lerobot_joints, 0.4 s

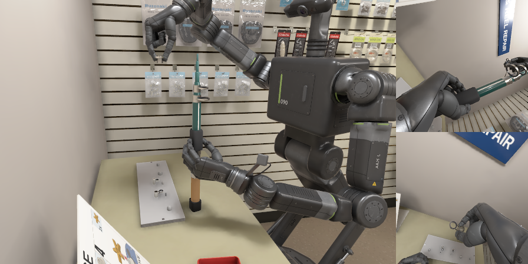R joints 126 16 -93 76 84 -89 83, 549 -31 1271, 9 17 -98, 94 -35 2, 3, tips 15 34 124, 16 60 125, 7 45 63, -10 42 56, -22 41 51. L joints 9 14 -17 103 119 -28 10, 466 31 1030, 2 -91 41, -100 -3 -1, 28, tips 15 -22 125, 20 -65 126, 5 -65 125, -12 -64 122, -27 -61 109. Torso joints 313. Base. Camera 750 646 1285, -40 -86 -31, -91 42 2
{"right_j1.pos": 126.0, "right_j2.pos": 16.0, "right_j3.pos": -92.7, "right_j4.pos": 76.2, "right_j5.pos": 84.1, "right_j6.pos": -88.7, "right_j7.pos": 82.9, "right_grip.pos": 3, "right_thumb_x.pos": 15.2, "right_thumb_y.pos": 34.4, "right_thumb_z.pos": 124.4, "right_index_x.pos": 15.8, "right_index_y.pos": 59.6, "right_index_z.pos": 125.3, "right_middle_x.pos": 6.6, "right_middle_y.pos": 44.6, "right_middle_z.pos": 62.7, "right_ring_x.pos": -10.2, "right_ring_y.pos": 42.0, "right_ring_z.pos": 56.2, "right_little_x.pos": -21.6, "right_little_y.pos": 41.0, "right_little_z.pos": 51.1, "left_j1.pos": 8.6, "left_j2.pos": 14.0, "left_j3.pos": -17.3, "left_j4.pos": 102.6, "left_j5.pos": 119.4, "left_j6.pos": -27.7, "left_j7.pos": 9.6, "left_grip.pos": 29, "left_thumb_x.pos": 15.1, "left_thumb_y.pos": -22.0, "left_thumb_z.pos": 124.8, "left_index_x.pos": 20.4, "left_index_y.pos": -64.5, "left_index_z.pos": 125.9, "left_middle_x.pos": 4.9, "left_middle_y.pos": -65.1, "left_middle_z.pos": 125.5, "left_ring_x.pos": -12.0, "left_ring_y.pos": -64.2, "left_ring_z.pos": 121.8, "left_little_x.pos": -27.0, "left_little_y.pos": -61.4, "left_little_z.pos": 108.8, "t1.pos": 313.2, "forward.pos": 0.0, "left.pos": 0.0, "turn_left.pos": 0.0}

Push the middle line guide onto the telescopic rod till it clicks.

{"right_j1.pos": 129.3, "right_j2.pos": 16.0, "right_j3.pos": -84.8, "right_j4.pos": 82.0, "right_j5.pos": 90.1, "right_j6.pos": -89.2, "right_j7.pos": 76.3, "right_grip.pos": 0, "right_thumb_x.pos": 16.8, "right_thumb_y.pos": 46.3, "right_thumb_z.pos": 121.0, "right_index_x.pos": 17.5, "right_index_y.pos": 48.3, "right_index_z.pos": 122.2, "right_middle_x.pos": 6.6, "right_middle_y.pos": 44.6, "right_middle_z.pos": 62.7, "right_ring_x.pos": -10.4, "right_ring_y.pos": 42.2, "right_ring_z.pos": 56.0, "right_little_x.pos": -21.0, "right_little_y.pos": 40.8, "right_little_z.pos": 51.6, "left_j1.pos": 8.5, "left_j2.pos": 14.0, "left_j3.pos": -17.2, "left_j4.pos": 102.4, "left_j5.pos": 119.4, "left_j6.pos": -27.9, "left_j7.pos": 9.4, "left_grip.pos": 13, "left_thumb_x.pos": 15.1, "left_thumb_y.pos": -43.9, "left_thumb_z.pos": 119.0, "left_index_x.pos": 20.0, "left_index_y.pos": -50.1, "left_index_z.pos": 121.0, "left_middle_x.pos": 4.2, "left_middle_y.pos": -59.5, "left_middle_z.pos": 123.6, "left_ring_x.pos": -12.4, "left_ring_y.pos": -61.6, "left_ring_z.pos": 121.1, "left_little_x.pos": -26.8, "left_little_y.pos": -60.9, "left_little_z.pos": 108.7, "t1.pos": 313.7, "forward.pos": 0.0, "left.pos": 0.0, "turn_left.pos": 0.0}
